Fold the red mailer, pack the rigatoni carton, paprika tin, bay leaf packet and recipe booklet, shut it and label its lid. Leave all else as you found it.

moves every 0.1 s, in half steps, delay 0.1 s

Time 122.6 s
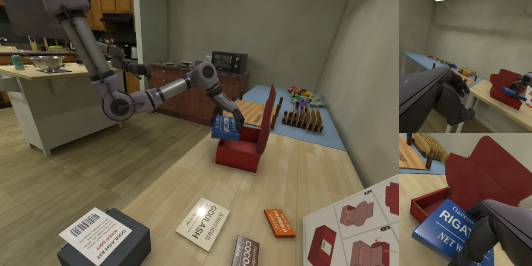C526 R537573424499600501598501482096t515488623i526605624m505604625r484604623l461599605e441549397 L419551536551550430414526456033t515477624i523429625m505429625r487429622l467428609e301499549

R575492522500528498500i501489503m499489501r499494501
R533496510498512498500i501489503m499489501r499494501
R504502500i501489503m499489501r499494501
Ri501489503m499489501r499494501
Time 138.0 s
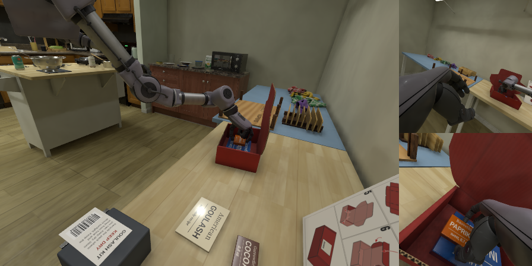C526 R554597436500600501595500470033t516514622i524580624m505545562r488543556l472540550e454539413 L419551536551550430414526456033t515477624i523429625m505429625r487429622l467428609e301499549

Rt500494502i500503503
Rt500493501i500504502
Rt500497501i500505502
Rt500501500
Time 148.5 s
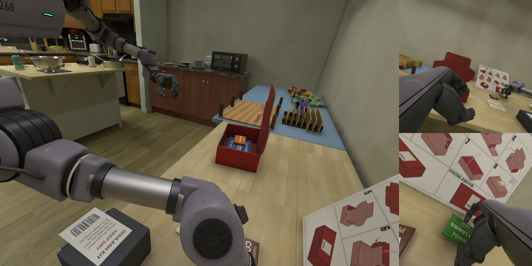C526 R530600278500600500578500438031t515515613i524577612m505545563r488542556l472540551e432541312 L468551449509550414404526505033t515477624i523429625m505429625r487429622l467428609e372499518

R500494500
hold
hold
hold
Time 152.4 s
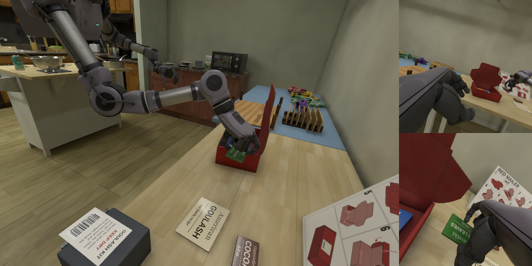C526 R536576377500600500586500449031t515515613i524577612m505545563r488543556l472540551e435544391 L458550530521550416404526492033t515477624i523429625m505429625r487429622l467428609e355499586

B504543512
B503534509
B502524507
B501512503
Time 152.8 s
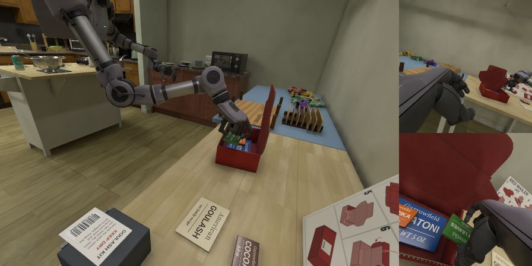C526 R537576402500600500588500452031t515515613i524577612m505545563r488543556l472540551e435544412 L454550552524550417404526489033t515477624i523429625m505429625r487429622l467428609e348499604

hold
hold
hold
hold
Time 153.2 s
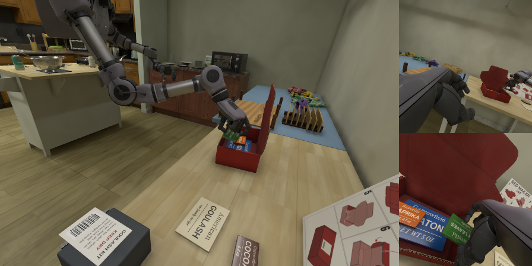C526 R537576405500600500588500452031t515515613i524577612m505545563r488543556l472540551e435544415 L453551554524550417404526488033t515477624i523429625m505429625r487429622l467428609e347499607

hold
Rt502507499
hold
hold
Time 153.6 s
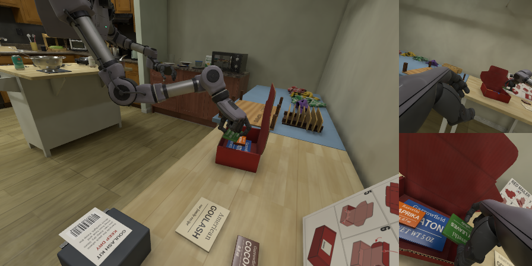C526 R537576405500600500588500452031t515515613i524577612m505545563r488543556l472540551e435544415 L453551555524550417404526488033t515477624i523429625m505429625r487429622l467428609e347499607

R518496525500486500500
R535494549500472500500
R544506551500472500500
R540528533500480500500
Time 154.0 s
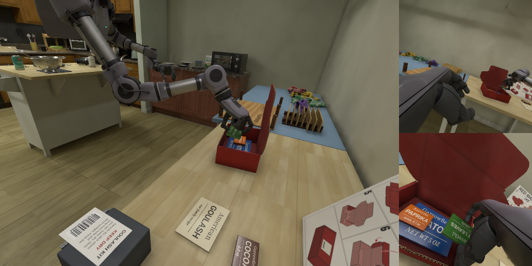C526 R541575411500600500593500463031t515515613i524577612m505545563r488543556l472540551e438543418 L453551555524550417404526488033t515477624i523429625m505429625r487429622l467428609e347499607

R527556514500488500500
R514574503
R504584498
R500578498
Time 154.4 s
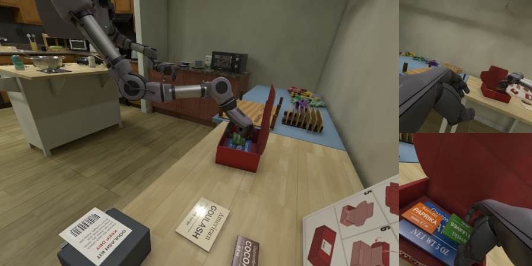C526 R546587414499600500595501470031t515515613i524577612m505545563r488543556l472540551e442541421 L453551555524550417404526488033t515477624i523429625m505429625r487429622l467428609e347499607

R500562498
R500540500
R500518500
hold
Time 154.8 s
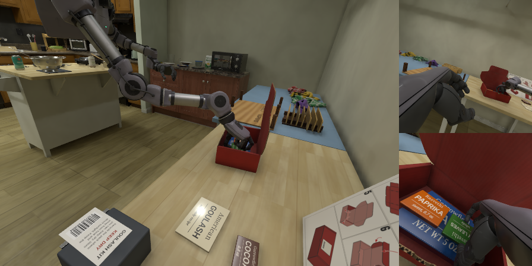C526 R547598414500600500595500470031t515515613i524577612m505545563r488543556l472540551e442540422 L453551555524550417404526488033t515477624i523429625m505429625r487429622l467428609e347499607

hold
hold
Rt501503500i500496499
R498502500t500499500i500499500
Rt500500501i500501501
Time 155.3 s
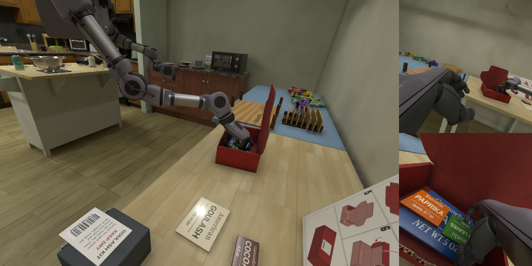C526 R547598414500600500595500470032t515514613i524577612m505545563r488543556l472540551e442541422 L453551555524550417404526488033t515477624i523429625m505429625r487429622l467428609e347499607

Rt500500502i500501502
Rt500499503i500502503
Ri500502503
Rt500495507i500506508m500500501
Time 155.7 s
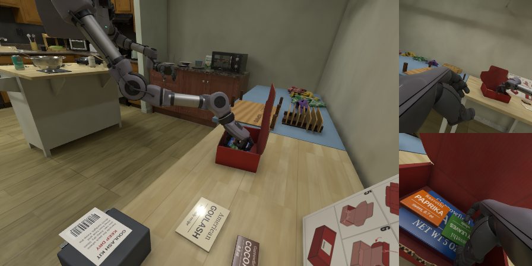C526 R546598414500600500595500470035t515512615i524580615m505545563r488543556l472540551e442541422 L453551555524550417404526488033t515477624i523429625m505429625r487429622l467428609e347499607

R500500500t500491509i500507511m500499505r500498505l500499504
Rt501487507i501509508m500498507r500499505
Ri501507503m500499507r500499505l500499505
Rt502490500m500500505r500499505l500499504
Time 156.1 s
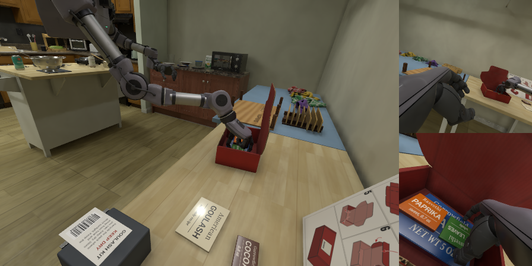C526 R548596414500600500595500470044t515508624i524590626m505543569r488541560l473539555e443540421 L454550555524550417404526488033t515477624i523429625m505429625r487429622l467428609e347499607

Rm500501503r500499505l500499504
Rm500501502l500499502
R490514501t501495499
R492512501m500500501
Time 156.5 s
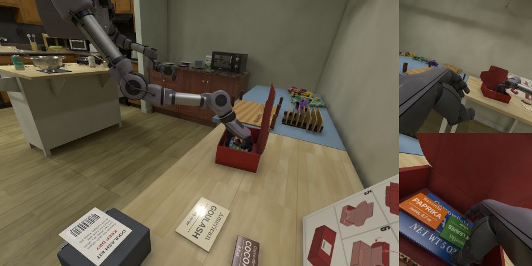C526 R547596414500600500595500470052t516502624i525593626m505544574r489540566l473538559e443540421 L453551555524550417404526488033t515477624i523429625m505429625r487429622l467428609e347499607

R492510501t500496499
R492506501
R494502502t499498500
R496490500t499500500i500497500
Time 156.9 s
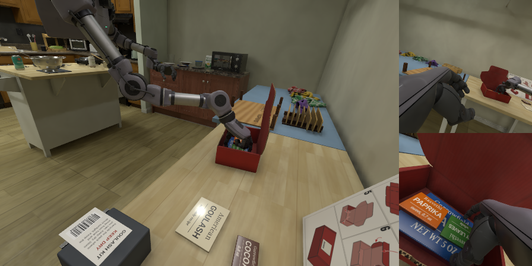C526 R547596414500600500595500470056t516498623i525595625m505544574r489540566l473538559e442541421 L453551555524550417404526488033t515477624i523429625m505429625r487429622l467428609e347499607

R498470500t499501501
R498440500
R494412500t499501501i500501500
R481404491
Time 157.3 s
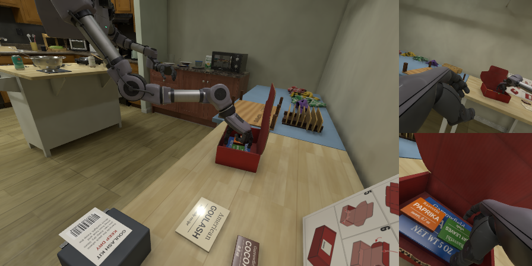C526 R546588414500600500595500470054t516499624i525592625m505544574r489540566l473538559e441541421 L453550555524550417404526488033t515477624i523429625m505429625r487429622l467428609e347499607

R464414475
R452440448500504502500t500498500i500502500
R452474420500506502500t500498500
R455494398500508500500t500497500i500503500
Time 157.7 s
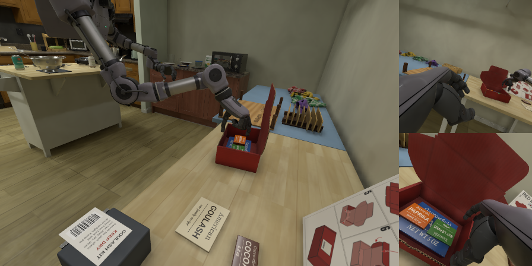C526 R539573407500600500595500468056t515498624i525594626m505544574r489540566l473538559e437543415 L453550555524550417404526488033t515477624i523429625m505429625r487429622l467428609e347499607

R458504391500508500500
R458504391500508500500t500498500i500503500
R456504392500508500500t500498500
R456504392500508500500t500497500i500503500
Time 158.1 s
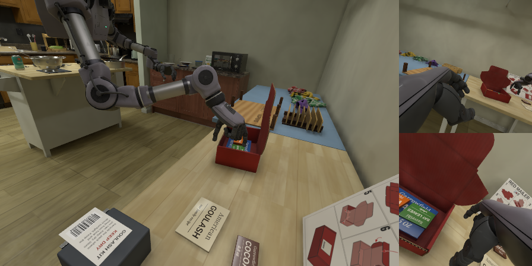C526 R530574385500600500593500463061t515495624i525598625m505544574r489540566l473538559e428544394 L453550555524550417404526488033t515477624i523429625m505429625r487429622l467428609e347499607

R456504390500508502500
R460504391500508500500t500498500i500502500
R460502393500508500500
R456504390500508500500t500498499i500502500
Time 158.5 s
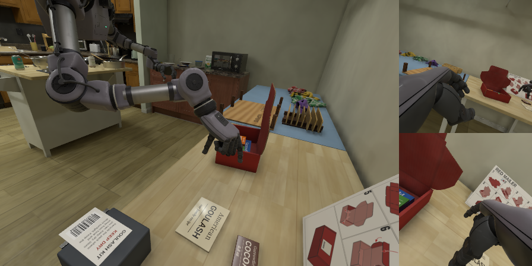C526 R521575363500600500590500457065t515492624i525601625m505544574r489540566l473538559e418536372 L453550555524550417404526488033t515477624i523429625m505429625r487429622l467428609e347499607

R456504392500508500500i500502500
R458506395500508500500t500497499i500502499
R459506397500508500500
R466520411500506500500
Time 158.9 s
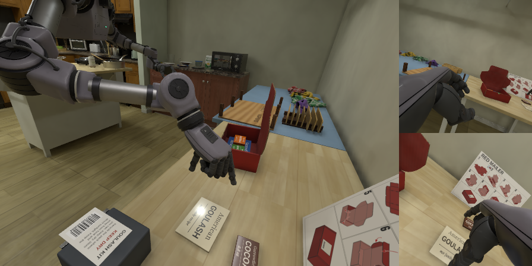C526 R512576340500600500588500452068t514490623i526602626m505544574r489540566l473538559e409519353 L453551555524550417404526488033t515477624i523429625m505429625r487429622l467428609e347499607

R478542438500504500500t501499500i501504499
R490566471
R502584500500502500500
R507576513
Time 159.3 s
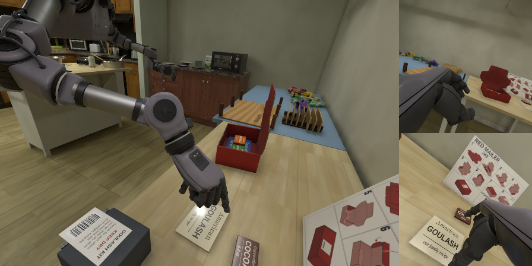C526 R508585329500600500587500450071t515488623i526604625m505544574r489540566l473538559e407516350 L453551555524550417404526488033t515477624i523429625m505429625r487429622l467428609e347499607

R507550515
R504522506
hold
hold
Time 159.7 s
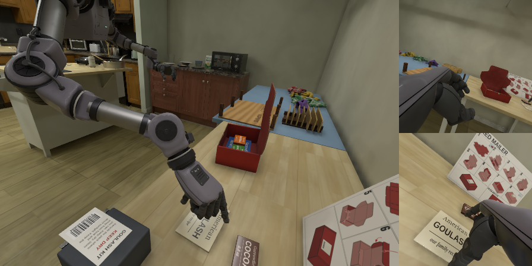C526 R509594331500600500586500450071t515488623i526604625m505544574r489540566l473538559e410526359 L453551555524550417404526488033t515477624i523429625m505429625r487429622l467428609e347499607

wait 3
R500498498
R500498496
hold
hold
